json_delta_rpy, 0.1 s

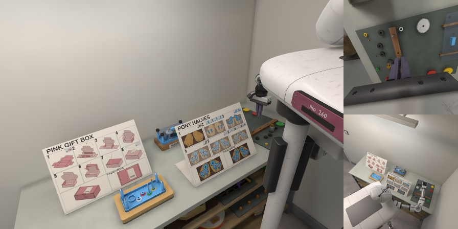R 770 -81 139, 0 0 -100, 84 54 0, 5. Base. Camera -270 436 730, 89 2 -46, -3 -100 -9

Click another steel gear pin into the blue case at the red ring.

{"arm": {"position": {"x": 0.1, "y": 22.6, "z": 14.2}, "rotation": {"roll": 0.0, "pitch": 0.0, "yaw": -0.3}, "grip": 0.00}}
